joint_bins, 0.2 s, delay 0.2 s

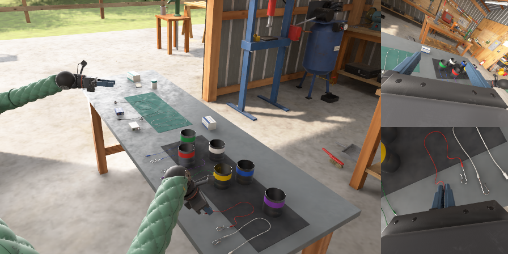R joints 46 71 -52 112 45 -72 -117, 774 -524 45, 53 -21 -82, -37 -93 0, 5. L joints 48 54 -41 125 34 -38 -125, 798 183 315, 84 -54 -11, -50 -82 27, 110. Torso joints 655. Camera 169 -1083 833, 59 65 -48, 75 -66 3

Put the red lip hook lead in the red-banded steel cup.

138 131 134 128 140 119 118 0 128 128 128 128 128 128 128 255 128
